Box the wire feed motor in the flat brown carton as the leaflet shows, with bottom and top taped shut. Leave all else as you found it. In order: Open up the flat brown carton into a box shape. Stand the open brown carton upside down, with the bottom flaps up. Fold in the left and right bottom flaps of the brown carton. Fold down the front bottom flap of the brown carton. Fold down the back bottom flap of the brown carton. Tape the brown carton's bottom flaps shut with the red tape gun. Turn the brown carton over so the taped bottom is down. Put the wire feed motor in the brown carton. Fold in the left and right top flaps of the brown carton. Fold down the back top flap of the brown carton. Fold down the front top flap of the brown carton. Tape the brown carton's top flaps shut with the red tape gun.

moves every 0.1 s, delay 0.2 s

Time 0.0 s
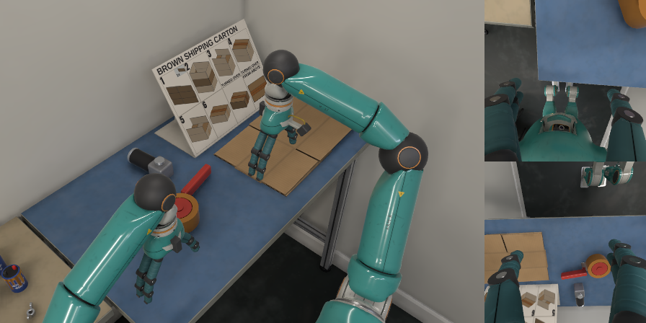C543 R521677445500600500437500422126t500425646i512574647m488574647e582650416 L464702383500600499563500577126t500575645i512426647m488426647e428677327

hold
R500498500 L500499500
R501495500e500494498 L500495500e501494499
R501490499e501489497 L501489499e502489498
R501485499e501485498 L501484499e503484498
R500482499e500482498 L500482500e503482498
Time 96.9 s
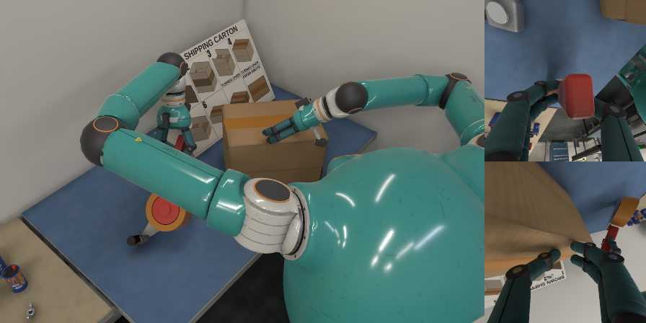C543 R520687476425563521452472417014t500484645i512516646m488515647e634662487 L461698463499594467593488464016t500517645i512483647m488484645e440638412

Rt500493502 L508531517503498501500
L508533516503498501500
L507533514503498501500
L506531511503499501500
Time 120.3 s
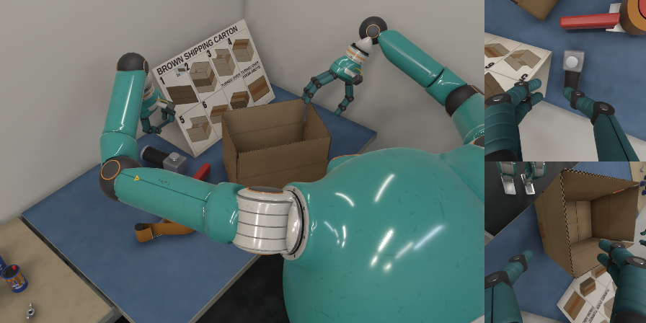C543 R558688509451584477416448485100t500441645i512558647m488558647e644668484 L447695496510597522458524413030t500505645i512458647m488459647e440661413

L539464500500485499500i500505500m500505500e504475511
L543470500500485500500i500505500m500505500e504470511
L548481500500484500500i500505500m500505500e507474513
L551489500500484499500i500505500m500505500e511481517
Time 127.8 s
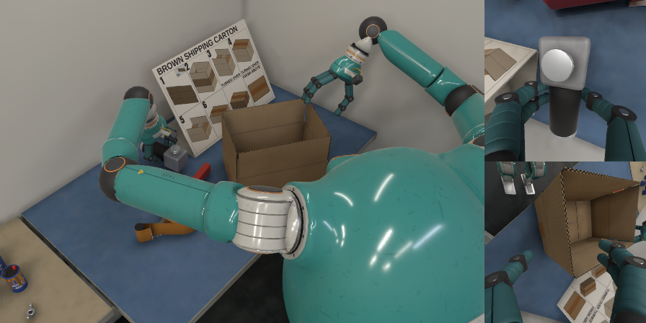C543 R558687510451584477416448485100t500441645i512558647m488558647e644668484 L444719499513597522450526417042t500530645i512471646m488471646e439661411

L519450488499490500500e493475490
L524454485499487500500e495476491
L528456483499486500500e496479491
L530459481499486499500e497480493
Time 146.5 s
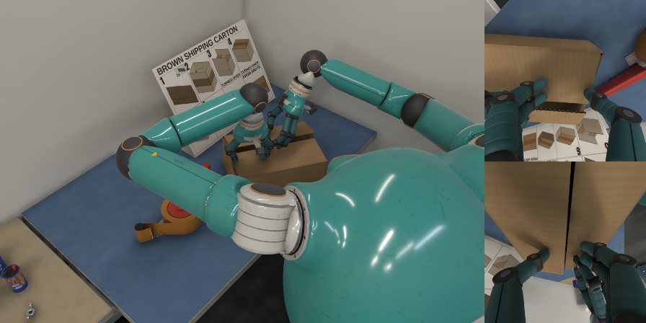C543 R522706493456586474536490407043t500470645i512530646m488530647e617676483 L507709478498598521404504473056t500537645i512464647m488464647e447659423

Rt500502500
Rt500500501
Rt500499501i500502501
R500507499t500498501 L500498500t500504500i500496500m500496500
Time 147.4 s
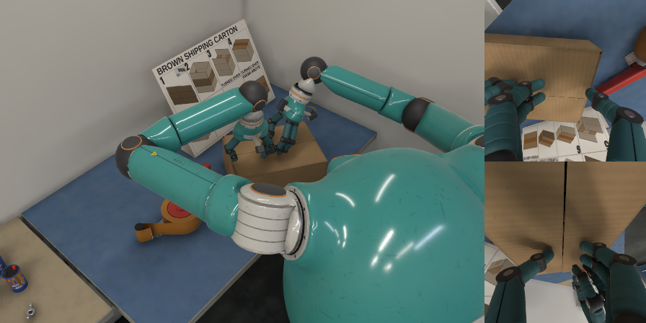C543 R523709492456586473536490407039t500474644i512529646m488530647e617677483 L507705478498598521405504471063t500541645i512460647m488460647e447657424

R498509499497512505500t500492501i500505501 L487489502496470496500
R497509499497515506500t500491501 L483494502496468496500
R497510499497516506500t500491501i500504501 L481497502496468497500
R496510499497516507500t500490502 L480498502496468498500
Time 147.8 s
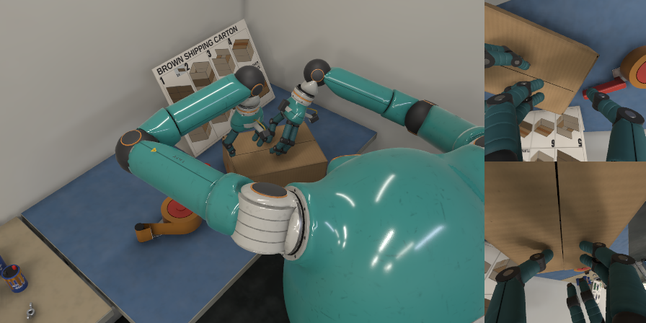C543 R522709491448582477526489404040t500473645i512530647m488530647e622681481 L503700479497599514424507435064t500541645i512460647m488460647e447655424

R496511499497515507500t500490502i500503501 L481499502496468498500
R496511499498515506500t500490502 L481499503496468499500e497489497
R495511499498516506500t500489502 L480499503496468499500e496483497
R495511499498516506500i500501501 L480498503497468500500e497488497
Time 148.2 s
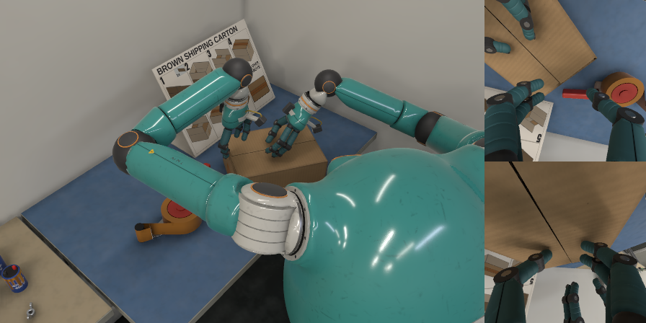C543 R521709491435575487505488401043t500471644i512532647m488530647e628688478 L495699479495600506463504407064t500541645i512460647m488460647e446653423

R495511499499516507500 L481500502497468501500
R495512500499516506500t500490503 L481498502497468502500e499491499
R495512500499515506500i500499501 L480499502497468502500e498486499
R495512500500515506500i500499500 L480499503497468502500e499490499
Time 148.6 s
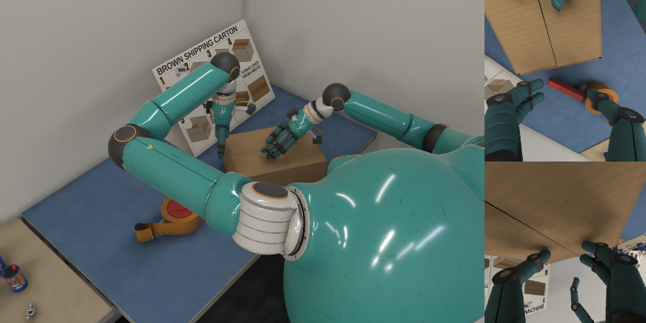C543 R520709490426567504483486402046t500469645i512533647m488530647e632696473 L486698479494600498511499401064t500541645i512460647m488460647e445649422

R495513501500516506500t500491502 L480499503497468503500
R495513501500516506500i500498500 L480499503498469504500e501491500
R495513502500514505500t500492501 L481501503498469505500e501488501
R496512502499509503500i500498500 L482502502498468505500e501492502
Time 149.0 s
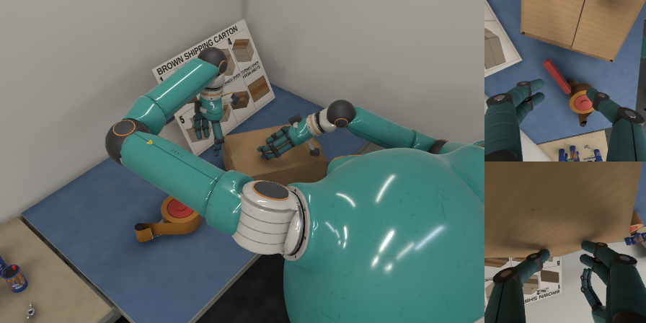C543 R518708489422558522463485408047t500467646i512532647m488530647e632705465 L478698480492599490556496418064t500541645i512460647m488460647e445645421

Rt500493501 L484507501497470505500
Rt500495501 L488512500498478504500
L493516499499487503500
Rt500496501 L497516499500494502500
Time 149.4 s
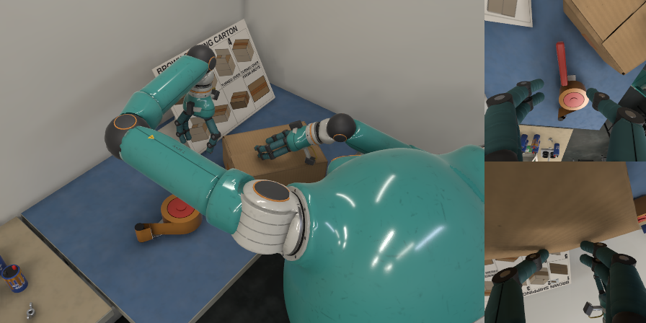C543 R517708489421553531455484412048t500466646i512531647m488530647e631709462 L471699480491598482587499450064t500541645i512460647m488460647e445644422

L498512500
L499507500
Rt500497501
Rt500497500i500498499
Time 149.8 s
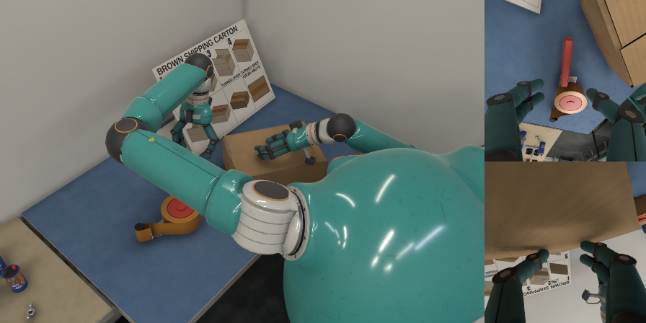C543 R517708489421553531455484412047t500466646i512531647m488530647e631709462 L469705479490598481591501458064t500541645i512460647m488460647e445647422

hold
Rt500498500
hold
L499501502
Rt500499501i500497500 L498501502
hold
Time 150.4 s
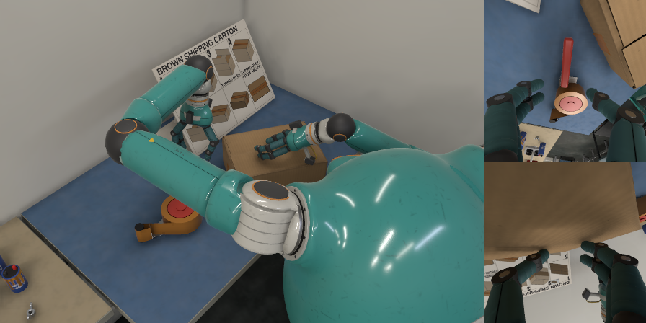C543 R517709489421553531455484412047t500467645i512532646m488530647e631708462 L469705479490598481591501458064t500541645i512460647m488460647e445647422

hold
Rt500499501i500496500
hold
Rt500500501 L499510499t500491500i500508500m500508500
Ri500495500 L497527496500501499500t500488500i500512500m500512500
L496540494t500488500i500512500m500512500
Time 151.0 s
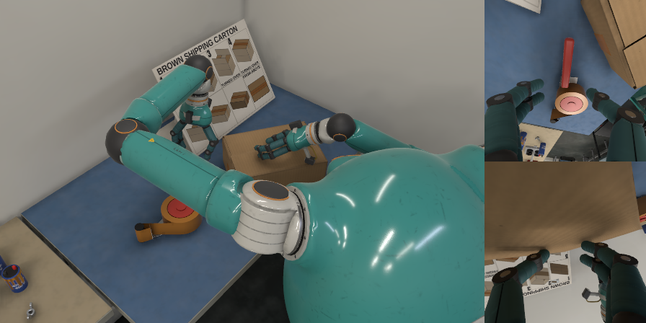C543 R517708490421553531455484412047t500467646i512532646m488530647e631708462 L469705479490598481591501458064t500541645i512460647m488460647e444647421

L495543493499502499500t500496500i500503500m500503500
Ri500494500 L496539494t500487497i500510498m500510498
L496534495500501500500t500496499i500503499m500503499
Rt500500501 L497529495t500489497i500510498m500509498e499509496
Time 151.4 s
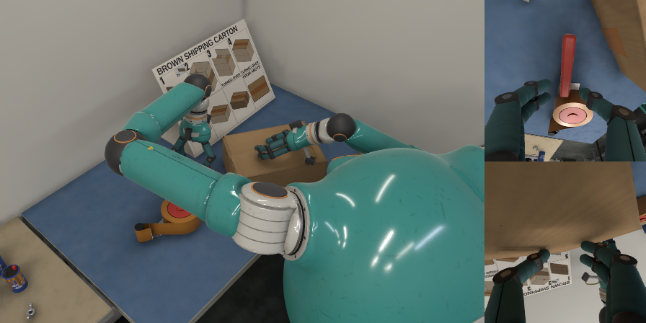C543 R517708490421553531454484412046t500467646i512532647m488530647e631709462 L468722476491598481590499456043t500530646i512470647m488470647e443655419

L498524496t500504501i500499501m500499501
Rt500501500i500495499 L498515498i500498501
L499508499
Lt500503501
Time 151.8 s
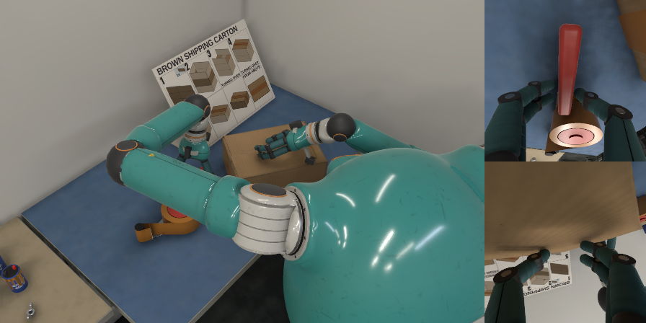C543 R518708490421553531454484412045t500468646i512530647m488530647e631708462 L467733474491598481589499455030t500523644i512476646m488476646e443659418

hold
Ri500496499 L499500501
Lt500496500i500505500m500505500
hold
Lt500495500i500505500m500505500
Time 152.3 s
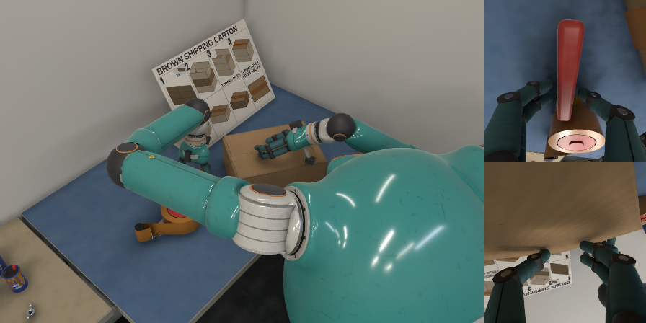C543 R517709490421553532454484412045t500468645i512530647m488530647e631708462 L467734474491598481589500455036t500527645i512474647m488474647e443659418

Lt500496500i500505500m500505500
Lt500496500i500505500m500505500
Ri500497499 Lt500496500i500505500m500505500
Lt500496500i500505500m500505500
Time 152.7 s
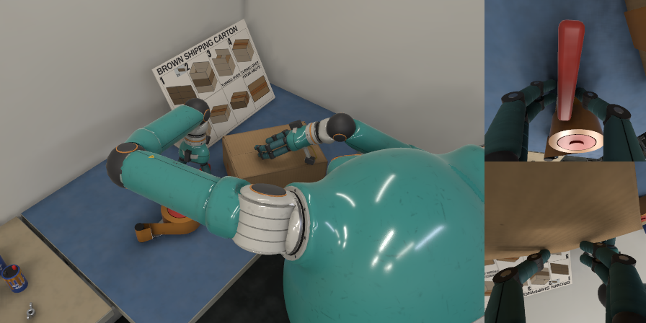C543 R517709490421553532454484412045t500468645i512530647m488530647e631708462 L467734474491598481589500455024t500522645i512480647m488480647e443659418

Lt500496500i500505500m500505500
Lt500501500i500502500m500501500
Lt500491496i500507497m500507497
Lt500480491i500515493m500515493
Ri500498500 Lt500473486i500520490m500521490
Lt500474487i500519491m500520491
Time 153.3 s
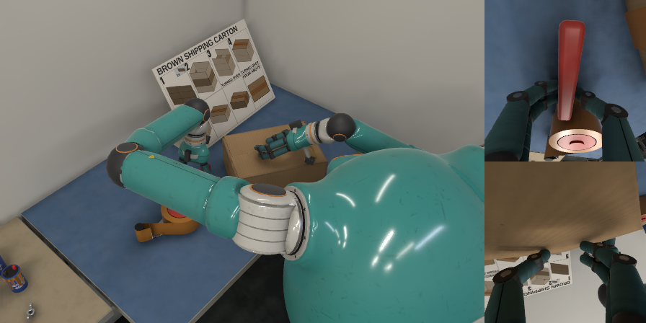C543 R517709490421553532454484413044t500468645i512530646m488530647e631708462 L467734474491598481589500455017t500519645i512485646m488484646e443659418

Li500519492
Lt500475488
hold
Rt500500501
Ri500499500 L499489500501500499500t500478490i500517493m500517493
L498470498503500498500t500480491i500515494m500515494
L498455497504500498500t500482493i500513495m500514495
L498451496504500498500t500483493i500512496m500513495
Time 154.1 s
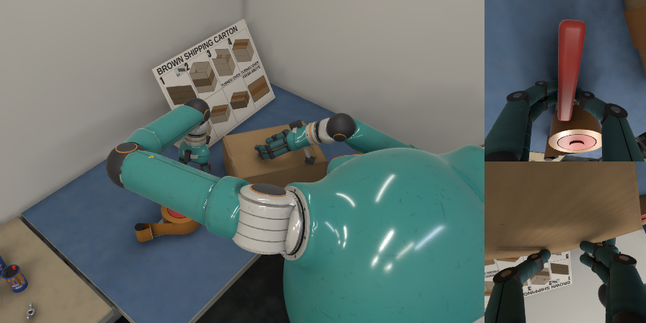C543 R518709490421553532454484412044t500469645i512530646m488530647e631708462 L467730473492598482589500455016t500518645i512485646m488485646e441656416

L498451497504500498500t500484493i500511496m500512495
L497452497503500497500i500510497m500511496
L497454497504500497500t500484494m500510496
Ri500499500 L497457497505500497500e495478486
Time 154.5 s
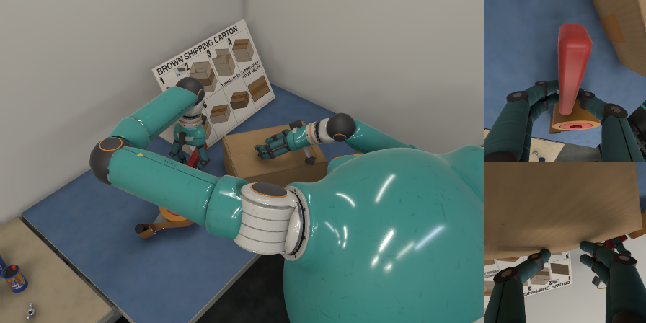C543 R518709490422553532454484413044t500469646i512530646m488530647e631708462 L466709472494599490589501455016t500519645i512485646m488485646e437646409

L498460497505500496500i500509497e496479486
L499462498504500496500
L499465499503500498500
L500468502m500510496
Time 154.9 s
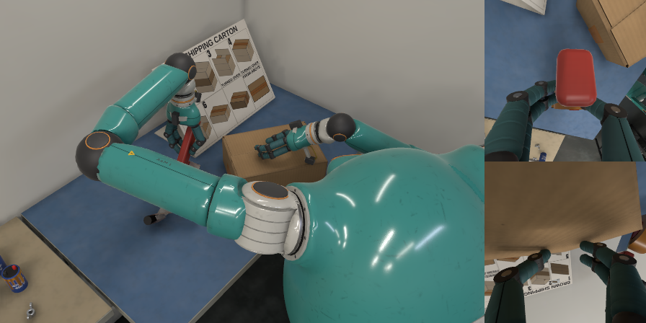C543 R518709490422553532454484413044t500469646i512530646m488530647e631708462 L465691471499600498589500455017t500519645i512485646m488485646e435638403

L500471503t500485494
Rt500499501i500500501 L500472503499500499500
L500478502
Rt500498500
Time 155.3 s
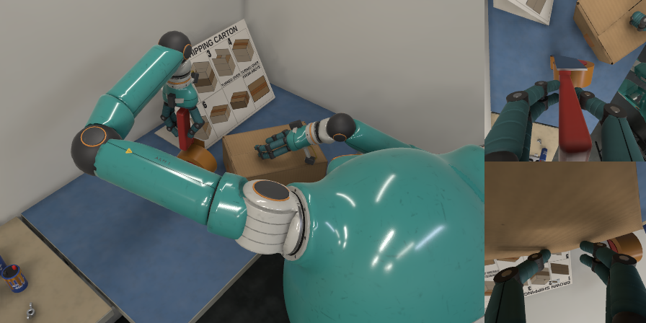C543 R518709490421553532454484413044t500469646i512530646m488530647e631708462 L465678471500600500589500455016t500519645i512485646m488485646e436633404

L500498501
L499500501
Ri500501500
L497494500t500478490i500515494m500515494
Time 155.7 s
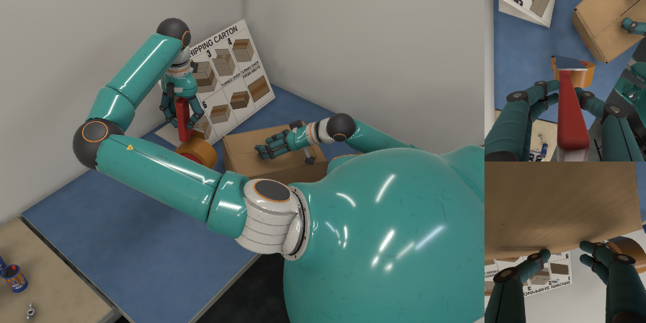C543 R517709490421553531454484412044t500468645i512530647m488530647e631708462 L465674471500600500589500455017t500519645i512484646m488485646e437633404

L495484500t500474487i500519492m500518492
Rt500499501 L493476499501496498500t500473486i500520492m500519492
Ri500501500 L492474498502490494500m500520492
L494474498502484490500
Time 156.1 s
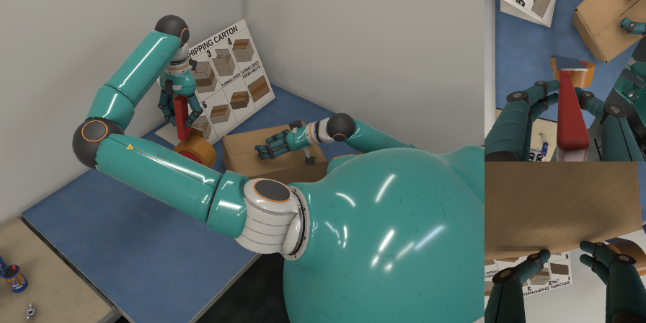C543 R517709490421553531454484412044t500469645i512530647m488530647e631708462 L464669471501600500590499456016t500518645i512485646m488485646e437631404

Ri500501500 L498474499501481488500
L503475500501480488500
Rt500498501 L509477502501480487500
L514480503500480487500
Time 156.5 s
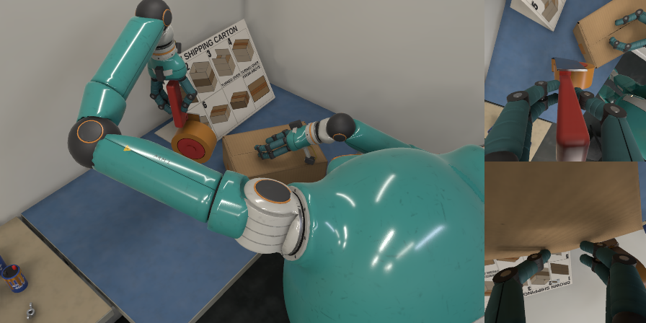C543 R517709490421553532454485412044t500469645i512530646m488530647e631708462 L463658470514599504597487479016t500518645i512485646m488485646e436628401

L517482503499480486500
L518483503498480486500e500494495
L517483503497480486500
L522485510498485487500
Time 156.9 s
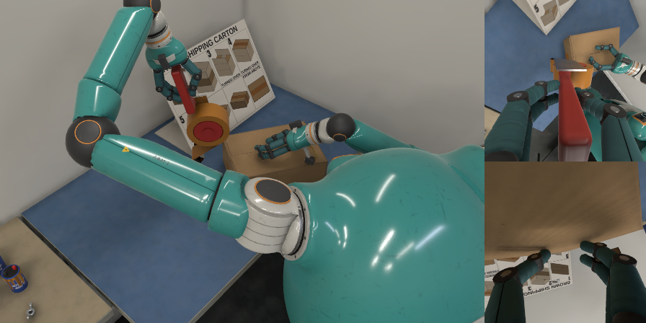C543 R517709490421553532454484412044t500469645i512530646m488530647e631708462 L470650472530595511595469508016t500518645i512485646m488485646e436626399

L532489523500493490500
Ri500502501 L540493533501499493500
Rt500498502 L542494537501500495500
L541493536502500495500
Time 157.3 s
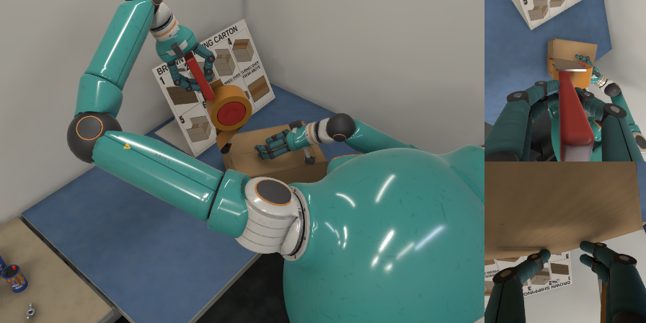C543 R517709490422553532454485413044t500469645i512530646m488530647e631708462 L482644478542589515586455525016t500518645i512485646m488485646e440625407

L540493535502500494500
Rt500497501 L542496532502500495500
Rt500497501 L546499527e523496528
Rt500496500 L549501521e524494525
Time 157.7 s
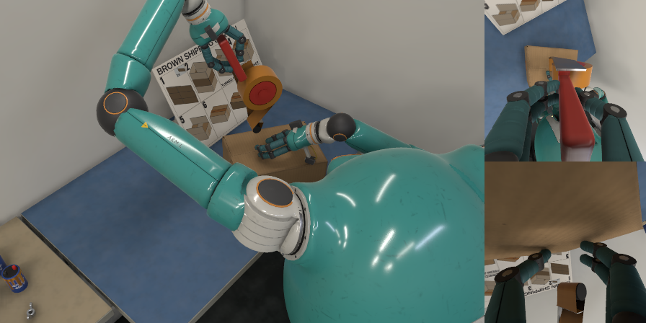C543 R518709490422553532454485413044t500469646i512531647m488530647e631708462 L501641493549586516582449525016t500518645i512485646m488485646e450625424

L551503515500500501500
L552503513500500502500
Ri500502500 L553506513500500502500
Ri500502500 L551507511500500503500
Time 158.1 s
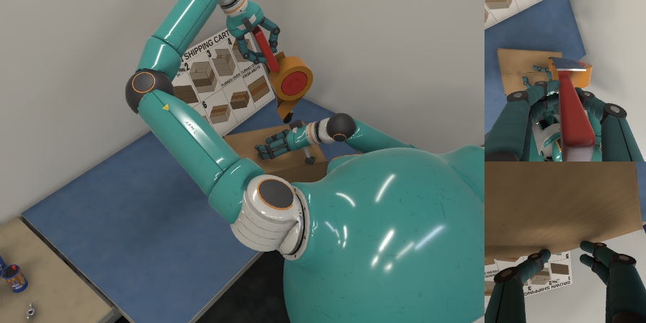C543 R517709490421553532454484412045t500468645i512530647m488530647e631708462 L523642501547587516583450524016t500518645i512485646m488485646e462622435

R499511501t500497501 L547510507499500506500
L544514503497499508500
L542516501497499510500e539491515
L542517501497500511500e543491513
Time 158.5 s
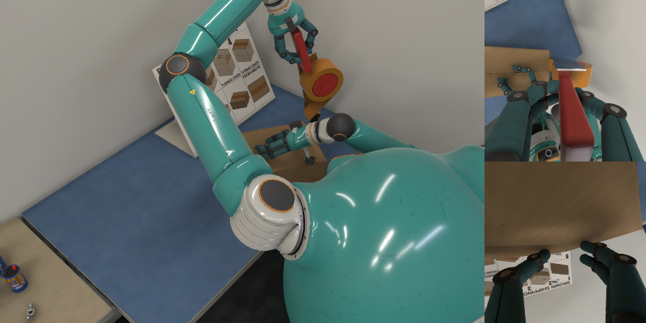C543 R517709490421553532454484412045t500468645i512530647m488530647e631708462 L545647505540591514587458525016t500518645i512485646m488485646e478620444

L543517500497500511500e548493512
L533513500498500508500
L514505500
Rt500497501 L501500501
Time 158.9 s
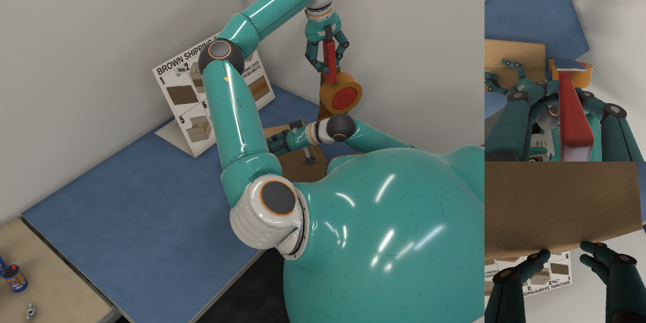C543 R517709490421553532454484412045t500469645i512531646m488530647e631709462 L563655505524597509593474527016t500518645i512485646m488485646e498617450

hold
hold
L507515503499500504500
L514531505497500509500
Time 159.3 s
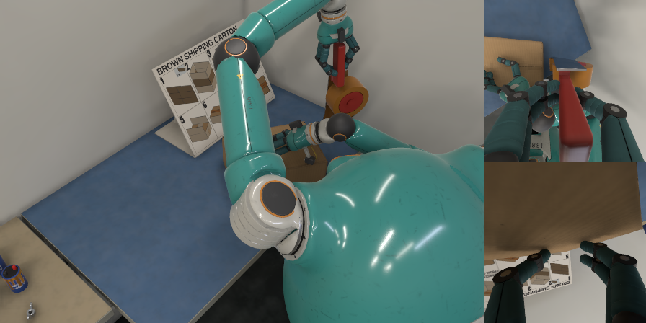C543 R517709490421553532454484412045t500469645i512531646m488530647e631708462 L565655505523597509593476527016t500518645i512485646m488485646e498617450

L517538505495500512500
L512532504496500512500
L496519499497500510500
L478505494497500509500
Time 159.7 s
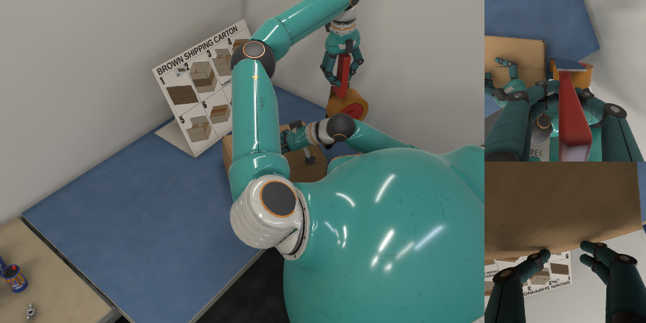C543 R517709490421553532454484412045t500469645i512531646m488530647e631709462 L570668506509600503596491528016t500518645i512485646m488485646e513622453

L468499492497500510500
Ri500501501 L469498492497500510500i500521490e488492497
L475494494498500508500t500476488i500523489m500523490e491490497
L480489495498500506500
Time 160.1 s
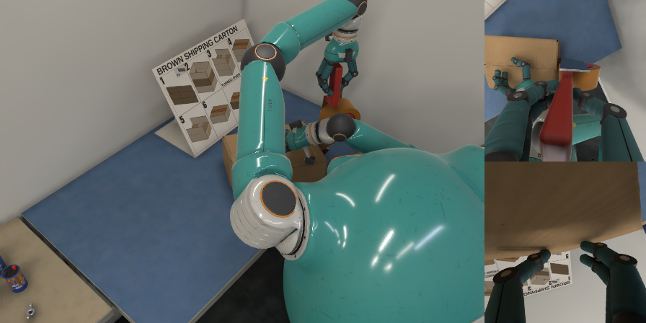C543 R517709490421553532454484412045t500469645i512531646m488530647e631708462 L561671503494600499596506528015t500516644i512483648m488483647e510621452

L487484497i500518492m500519491
L492480498t500471486i500516493m500517492
L494478499
L492479499500499503500e505485494
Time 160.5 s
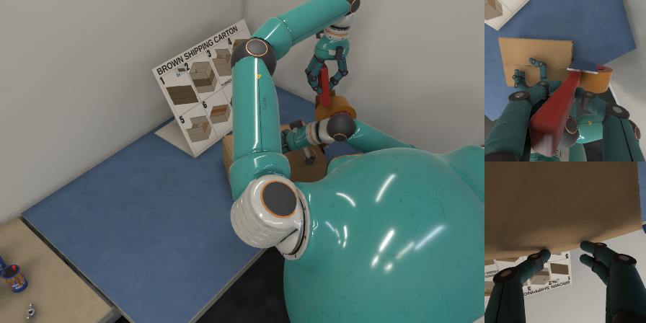C543 R518709490421553531455484412045t500469645i512531647m488530647e631708462 L555666502491600498596509527017t500521645i512487646m488487646e507617451

Ri500501500 L483484496501499497500e481483491
L472490493503499490500e454489489
L466497491503499487500
L466500491504500486500
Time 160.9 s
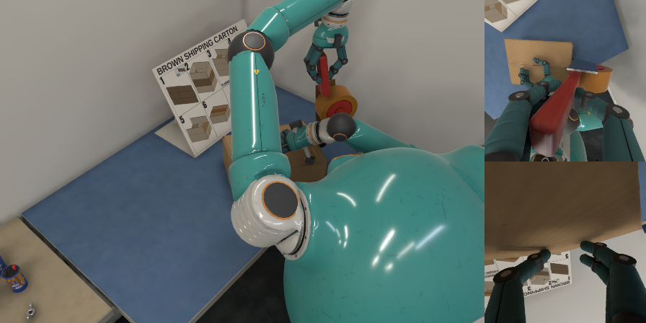C543 R518709490421553531455484412045t500469645i512531647m488530647e631708462 L552658501498600501596501527017t500521645i512487646m488487646e496612447

Rt500497501 L468504491504500485500
L468506491504500486500t500470485
L470507492503500489500
L473506494502500492500
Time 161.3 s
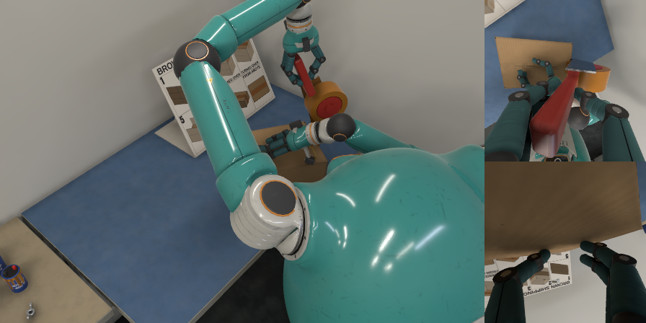C543 R517709490421553531455484412045t500468645i512531647m488530647e631708462 L538659497522597508593477527016t500520645i512486646m488486647e471618439

L477506495500500495500
L480506495500500497500t500472486i500518492
L488505497
Ri500499500
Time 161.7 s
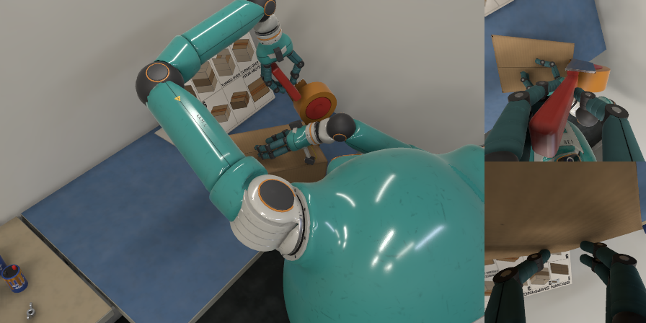C543 R517709490421553532454485412045t500468645i512531647m488530647e631708462 L528661494533594511590465526016t500520645i512486646m488486647e459623432

Ri500499500
hold
R499509501t500503501i500496500m500496500
R500502498496500498500t500511500i500488500m500488500
